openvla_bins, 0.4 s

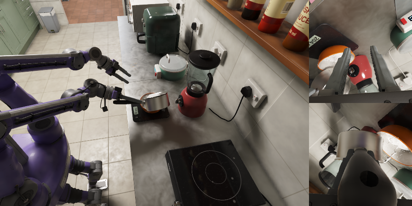R -82 -9 852, 92 26 30, -29 -10 95, 25. L -160 -147 992, 64 42 64, 21 -90 38, 38. Camera 1658, 1 -67 -74

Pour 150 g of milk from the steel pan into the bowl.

127 126 130 118 131 125 0 128 128 128 128 128 128 120
